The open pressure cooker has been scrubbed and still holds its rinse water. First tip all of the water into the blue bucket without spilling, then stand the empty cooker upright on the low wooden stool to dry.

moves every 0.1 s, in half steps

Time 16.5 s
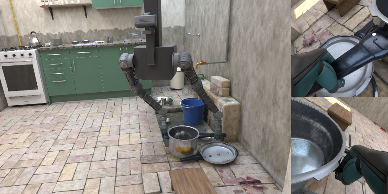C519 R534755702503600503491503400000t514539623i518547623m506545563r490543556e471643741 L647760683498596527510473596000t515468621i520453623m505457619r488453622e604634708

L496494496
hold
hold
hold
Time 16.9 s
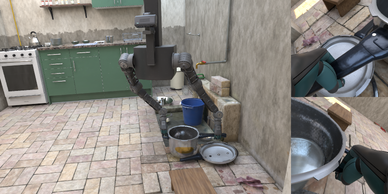C519 R534755702503600503491503400000t514540623i518547623m506545563r490543556e471643741 L647759683498596527510473596000t515468621i520453623m505457619r488453622e604634708

R496488490t511542474 L497484491
R493476481 L496470482
R492456469 L495454469
R494438459 L495440455496502498500
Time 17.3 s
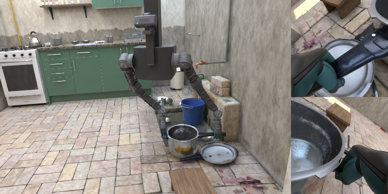C519 R532751699503600504491504400000t514540623i518548623m506545563r490543556e469642743 L645754679498596528510473596000t516467621i520450624m505457619r488453622e604631712

R493416440500502497500i508466476 L496420438493502498500t503467485
R488412423 L490414423493502498500e516450540
R481418410 L485418409492502497500e521458527
R475430405501500499500 L478430402490502498500e517472515
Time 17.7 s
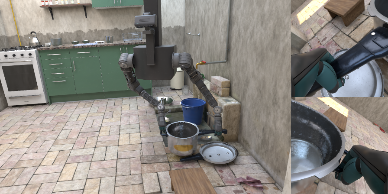C519 R529736684504600504490505401000t514540623i517548624m506545563r490543556e464639749 L642740665501597526510474596000t516467621i520450624m505457619r488453622e607621720

R473438402 L475436399489502497500e513484507
R471440400 L475440399489502497500
R471444400500500497500t511541473 L477444398489504497500t503468486
R473446399e492522466 L477448395489504497500
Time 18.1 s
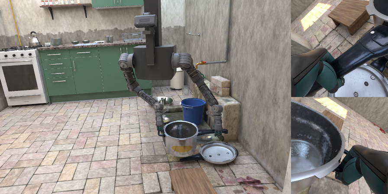C519 R523726666505600506490506401000t514540623i517548624m506545563r490543556e463641747 L636730646504597522510477597000t516466620i520450624m505457619r488453622e608620721

R473450396500500497500 L477450392489504497500
R470452393501500499500 L474452389489502497500
R470454393t511541474 L474454389490502496500t502473488i498524487
R470456393500502497500i509464475e483534430 L474454392490502496500t502477490i498526485e487544463
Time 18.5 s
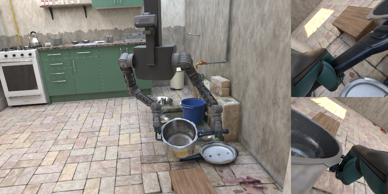C519 R516719646506600507490508401000t514542622i517550624m506545563r490543556e462646739 L630722626508598518511482598000t515459619i521452624m504455620r488453622e607626716

R471456392500502497500t512539475e471536417 L474456392490502496500t503475489i496529483m501506499e504536458
R470456388500500497500e463536406 L470458388490502496500i496529483e518528452
R470456385e465528406 L470460385490502496500e520530445
R473458388500500497500e472522407 L471460389493502496500i496526485
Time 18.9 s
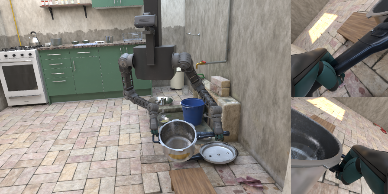C519 R510712625507599508490509401000t514542622i517550624m506545563r490543556e456653721 L624715604512599512510487599000t516460620i521453624m505458621r488453622e607633707

R473462393500500497500e470514402 L471464395493502496500
R471462395500500497500e475508405 L471466397493502496500
R470462393500500497500e471502400 L468466395493502496500
R470464390e473496399 L469466392492502494500
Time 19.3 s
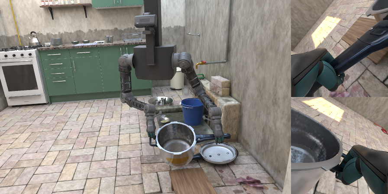C519 R504707605509599509490510401000t514542622i517549624m506545563r490543556e451655702 L618710584515599509510490599000t516460620i521452625m505458621r488453622e606641693

R469464389500500497500e481492405 L469466389492502494500
R469464389e495488414 L467466390492502494500
R470466390502500496500e503484417 L467468390493502493500
R471468392e506478414 L469468392493502493500i496528484
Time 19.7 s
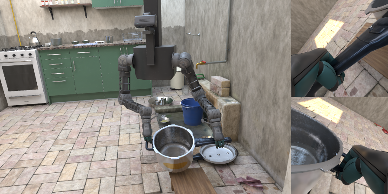C519 R497702584511599511490512401000t514542622i517549624m506545563r490543556e448652684 L612705563519598505510493599000t516460620i521452625m505458621r488453622e604647676

R471468392501500499500e506474414 L467470390492502494500
R470466393e506470417 L468470395490502493500
R475470410e504470429 L472474410t502474489i496530483
R483476433500500497500t513539475e494472445 L477478433494502494500
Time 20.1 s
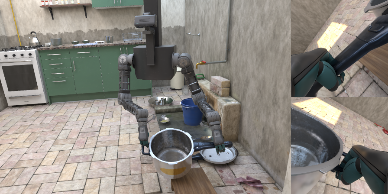C519 R491698565511599511490513401000t514541622i517549624m506545563r490543556e450647668 L606701544521598502510496599000t516460620i521449626m505458621r488453622e600650659

R494484464e492482466 L488486464
Re495492486 L495492489496502496500
R503492500
Lt501475490i495531482
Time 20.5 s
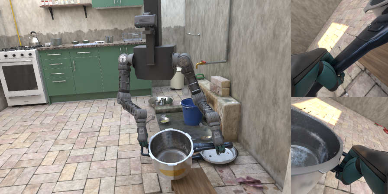C519 R490698563512599512490513401000t514541622i517549624m506545563r490543556e448644663 L606700542522597501510497599000t516461620i521451625m505458621r488453622e599649655

hold
R502488490 B500500499
B500500494
B500500488
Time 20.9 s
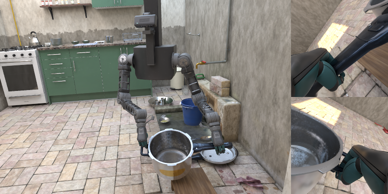C519 R489697563512599512489513401000t514541622i517549624m506545563r490543556e448644664 L604700541523597501511497599000t516461620i522451625m505458620r488453622e599649654

B500500481
B500500474
B500500467
B500500460
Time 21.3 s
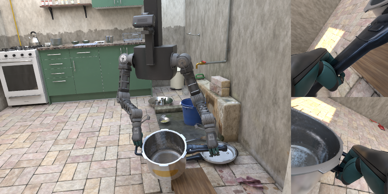C519 R479698566513599511481513403000t514541622i517549624m506545563r490543556e446644668 L592700535523597499519497598000t516461620i522452625m505458620r488453622e596649649

B500500454
B500500449
B500500443
Li495530482 B500500438
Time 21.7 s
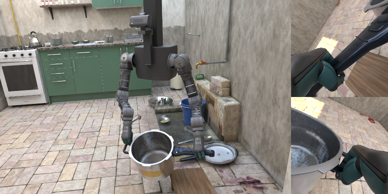C519 R461697572515599508467513406000t514541622i517549624m506545563r490543556e444644678 L568700525522597495533497594000t516461620i522452625m505458620r488453622e589649638

B500500433
B500500428
B500500424
Rt514539475 B500500420
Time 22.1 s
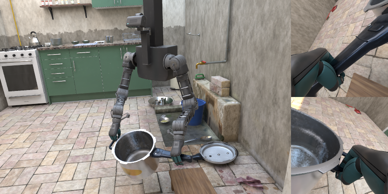C519 R437697586516599505449513415000t514541622i517549624m506545563r490543556e442644693 L533700518521597491552497586000t516461620i521452625m505458620r488453622e577649625

Lt501476490i495531480 B500500417
B500500414
B500500412
B500500411
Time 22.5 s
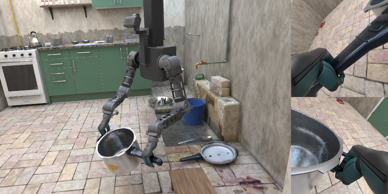C519 R414697608517599501430513430000t515541623i517549624m506545563r490543556e445644711 L490700519518597486571497571000t515461620i521454624m505458620r488453622e559649612

B500500409
B500499408
B500499408
B500500409
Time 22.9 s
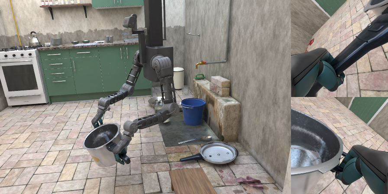C519 R395697638517599497414513450000t515541623i517549624m506545563r490543556e451644729 L446700532514597482586497550000t515461620i521454624m505458620r488453622e537649605

B500501410
B500500411
B500500412
B500500414
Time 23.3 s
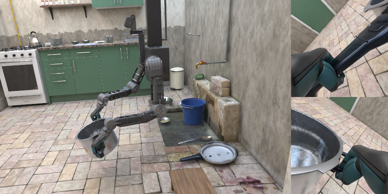C519 R386697669515599493405513473000t515541623i517549624m506545563r490543556e462644744 L409700554509597479596497527000t515461620i521454624m505458620r488453622e514649602

B500500418
B500500421
B500500425
B500500429
